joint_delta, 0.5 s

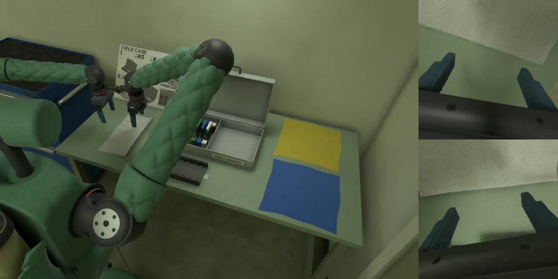R joints 130 17 -128 112 -56 53 152, 657 51 964, -2 8 -100, 99 15 -1, 90. L joints 108 55 -103 124 100 -81 -13, 632 199 964, 1 -8 -100, -99 -15 1, 91. Torso joints 564. Base. Camera -252 -603 1835, 70 22 -68, 33 -94 3

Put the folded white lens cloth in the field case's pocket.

R517490488513508481573500 L493493508487501497427500 B500500500
